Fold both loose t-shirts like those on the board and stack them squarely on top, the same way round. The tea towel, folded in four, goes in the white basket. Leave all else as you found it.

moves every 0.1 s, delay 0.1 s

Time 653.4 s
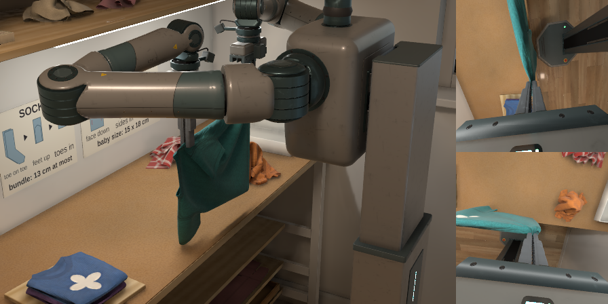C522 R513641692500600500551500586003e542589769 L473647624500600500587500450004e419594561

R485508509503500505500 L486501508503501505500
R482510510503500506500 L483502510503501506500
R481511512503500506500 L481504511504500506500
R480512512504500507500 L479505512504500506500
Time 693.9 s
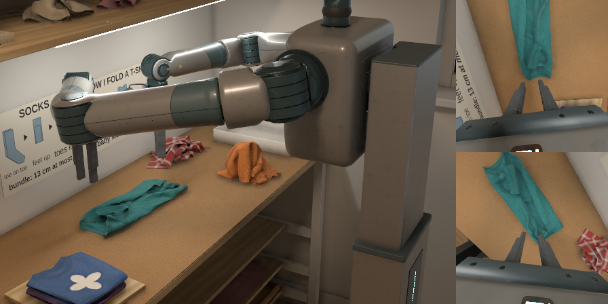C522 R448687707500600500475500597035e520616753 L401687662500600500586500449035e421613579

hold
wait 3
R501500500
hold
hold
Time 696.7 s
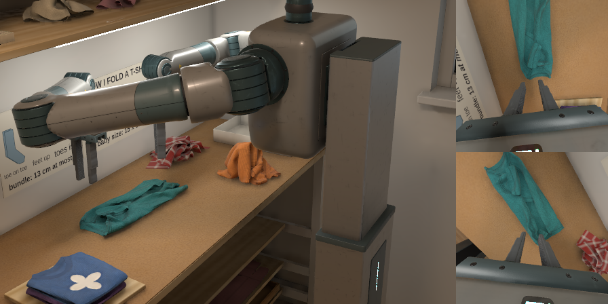C522 R447687707499600500474500597035e505619770 L401687662500600500586500449035e399613577

R512500493 L512499493 B510500499
R511499494 L511498494 B509500500
R509499495 L509499495 B507500501
R507499496 L507499496 B505500500
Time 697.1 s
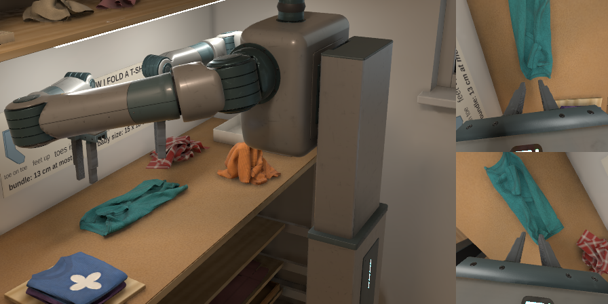C522 R448687707499600500475500597035e502620773 L401687662500600500586500449035e396614577

hold
hold
L502499499
hold
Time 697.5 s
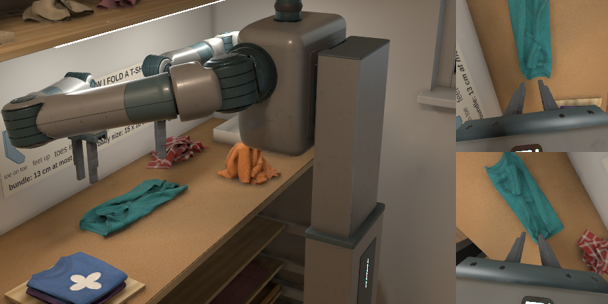C522 R448687707500600500475500597035e502620773 L401687662500600500586500449035e395614577

hold
hold
R503500503500502501500 L502499504500496500500
R507501505500505503500 L504499509500492500500
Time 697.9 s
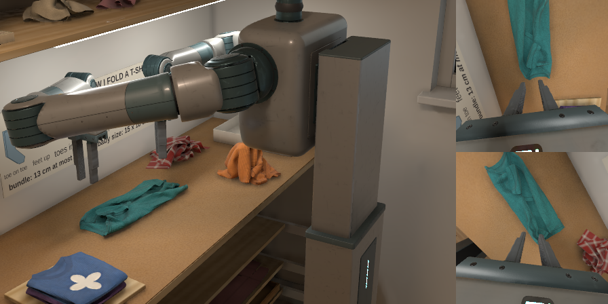C522 R448687707500600500475500597035e502620773 L401687662500600500586500449035e395614577

R510502508500507505500 L506499514500488500500
R512503510500508506500 L507499517500486500500
R511504511500509506500 L508500520500485500500
R512505512501510506500 L508500521500483500500
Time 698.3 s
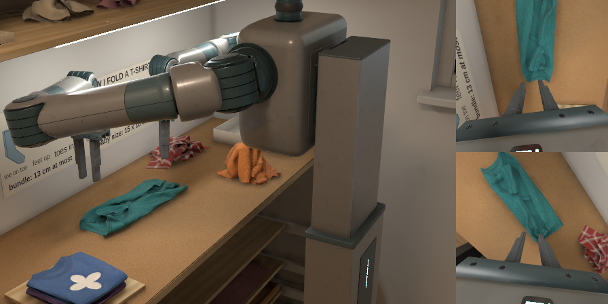C522 R451688710494600500482499598035e509621777 L403687666500600500592500462035e395615583

R512506512501511506500 L509501524500482500500
R512506512501512507500 L510501526500480501500
R512507512500512508500 L511502528501479501500
R512507512500513508500 L512503530501478501500
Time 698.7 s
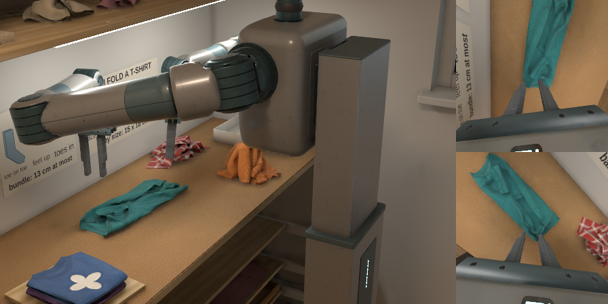C522 R454690714487599502496497600035e517624780 L406688675500600499598500483035e396617592

R511507512500513508500 L513504531501478500500
R510508510501514508500 L515504533500477500500
R508508509501514508500 L517504534500477500500
R507509508501514509500 L518505536500477500500
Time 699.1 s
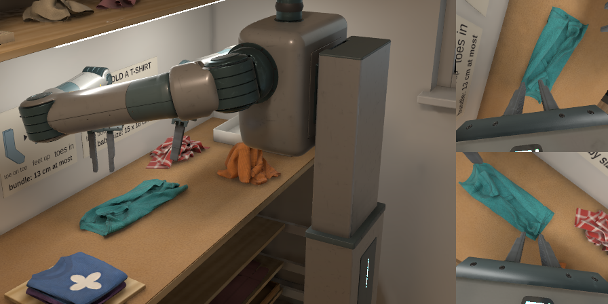C522 R458693718478597505512498599035e525628782 L410689686500600500600500509035e398620603

R505509507500513508500 L519506537500477501500
R505510505499512507504 L519506537499476502505
R504510503498510506500 L520507537498477502500
R503510502498509506503 L521509538497477502500
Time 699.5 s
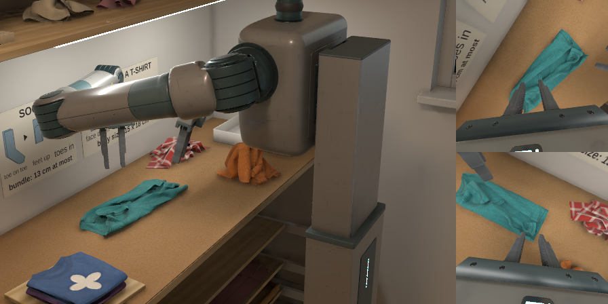C522 R460697721470595509527500596039e531633783 L416691699500600498593501537040e403623618

R502510501497508505500e513508501 L521512538497478503500
R502510502497507504503 L522514539497478503505
R502510501497507504500 L522516538497479503500
R502511500497506504500 L522516538497480503500
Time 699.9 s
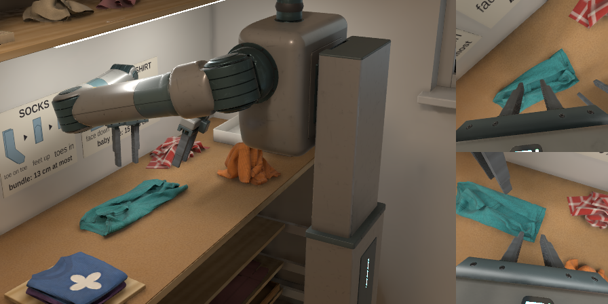C522 R460700722466594508536505593045e536636783 L423696712498600494580505560045e411626634

R501510499497506504500 L522516536497481503500
R501510500497506503504 L521516535497483502504
R500509500498506503500 L521516533497484502500
R500508499498505503500 L519515531498485502500
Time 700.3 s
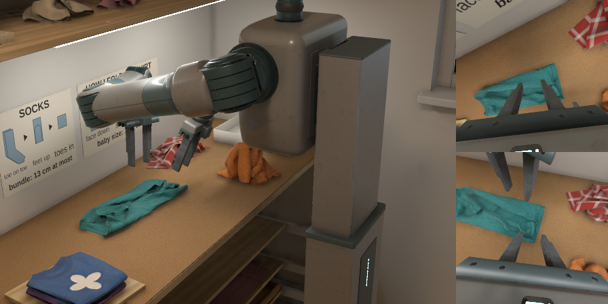C522 R461704722462592508542510590049e539639782 L430702725498599489565510575049e423628650

R500507499498505503500 L518513528498486502500
R500506499498504503500 L515511523499488502500
L510507515
L505503507
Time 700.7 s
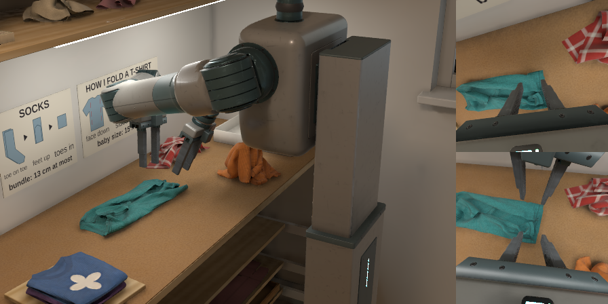C522 R461707722460591508547513587049e542641782 L436707735498599485552514585049e434629661

R500500498
hold
L501499498500500500500
hold
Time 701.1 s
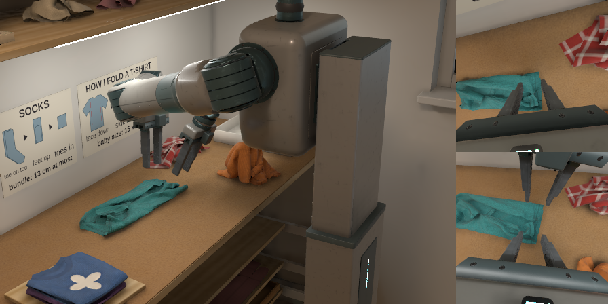C522 R460707722459591507547514587049e542642782 L437707736498599485551514585049e435629661

hold
R501505498 L501506499
R501512497 L500514499
R502520496 L500522499
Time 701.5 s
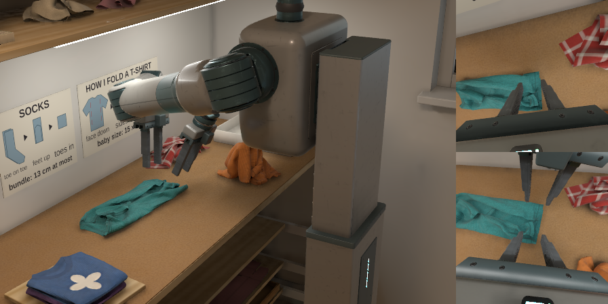C522 R461708722459591507547514587049e542643781 L437708736498599485550514585049e436630662

R502523496e501510494 L500525499501499500500
R502524495e500510494 L500525499
R502521496501501500500 L499522499
R501513497 L500514499
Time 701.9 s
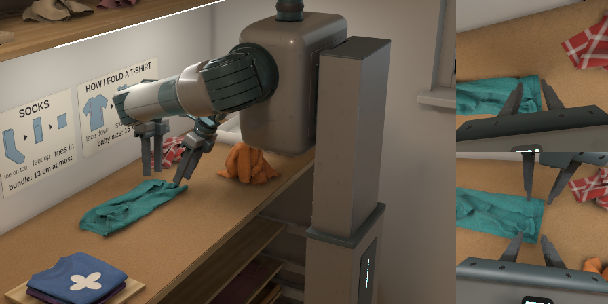C522 R461716721460591508547514587049e543646779 L437717736498599485550514586049e439634662

R501506498 L500506499
hold
hold
hold
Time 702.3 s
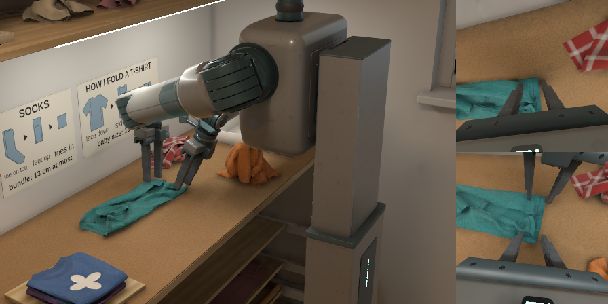C522 R461719721460591508548513587049e543648779 L437720736498599486550513586049e440635662

hold
hold
hold
R499498498 L500499498
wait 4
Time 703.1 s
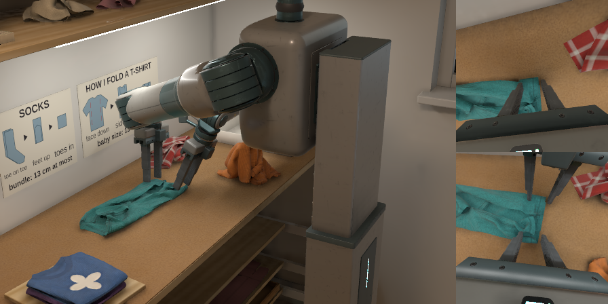C522 R461719721460591508548513587049e542648779 L436720736498599486550513586049e440635662

R500500499
R500501499 L501500498
R499502499 L500502498
R499503499 L500503497
R499503499 L500503497
R499503499 L501503498
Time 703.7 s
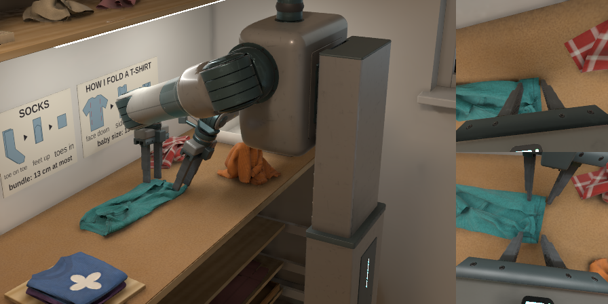C522 R460720721460591508548513587049e542648778 L436721736498599486550514586049e440635662

R499502499 L501503498
R499502499 L501503498
R499502499 L500503498
R499502499 L500503498
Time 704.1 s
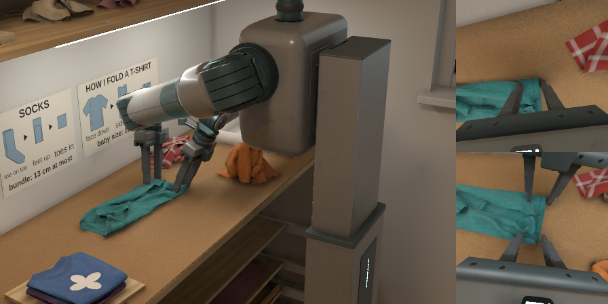C522 R460721721460591508548513587049e542649778 L436722736498599486550513586048e440636662

R499502500500500500497 L500503498500500500497
R499503500
R498503500500500500496 L500502497499500500496
R498502499
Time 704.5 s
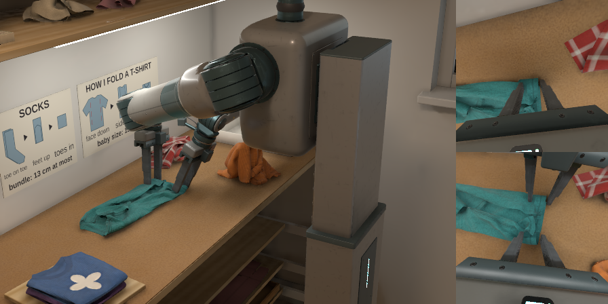C522 R460721721460591509548513587043e542649778 L437722736498599487550512586043e440636662

R498501498499499500496 L499502496499500500495
R498501498499499501500
hold
hold
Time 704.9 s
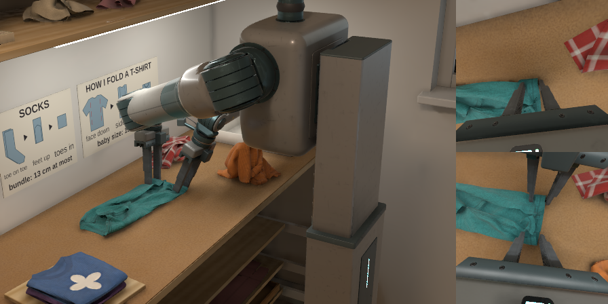C522 R460721721460591509548512587040e542649778 L437722736498599487550512586038e440636662

R498501498499500501494 L499502496499500501496
hold
R499501499
hold
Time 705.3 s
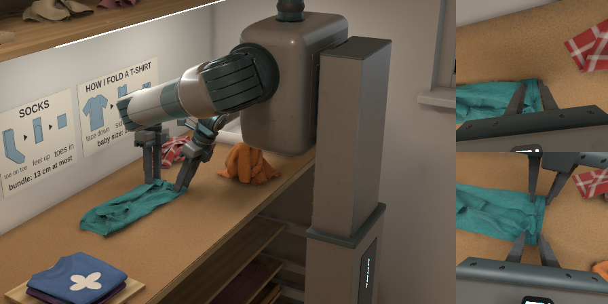C522 R460721721460591509548513587034e542649778 L437722736498599487550512586035e440636662

R499501499500500501496 L499502496498500500496
hold
R499502499
hold
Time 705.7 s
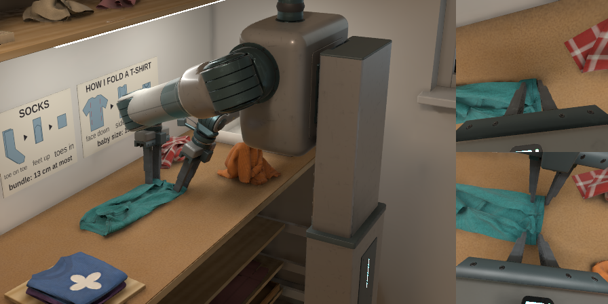C522 R460721721460591509548513587030e542649778 L437722736498599486550513586031e440636662

R499501499499500500496 L499502496499500500495
hold
hold
R498502498
